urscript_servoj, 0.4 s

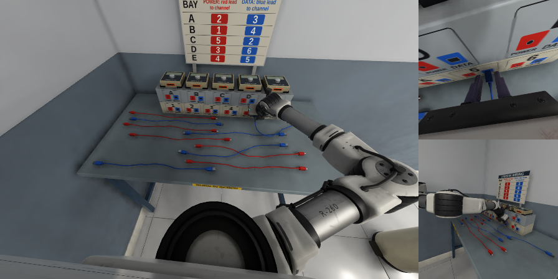R joints 71 96 -97 99 -109 48 38, 866 -191 48, 64 1 -77, 1 -100 0, 28. Torso joints 607. Base. Head 5 50. Camera 247 7 545, 64 6 -76, 9 -100 0
servoj([1.2360, 1.6682, -1.7008, 1.7304, -1.8991, 0.8298, 0.6584])
rq_move(190)
set_torso([0.607])
set_base([0.000, 0.000, 0.0000])
set_head([0.0877, 0.8709])

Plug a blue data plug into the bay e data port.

servoj([1.2922, 1.7170, -1.6673, 1.7759, -1.9216, 0.8990, 0.7868])
rq_move(191)
set_base([0.000, 0.000, 0.0002])
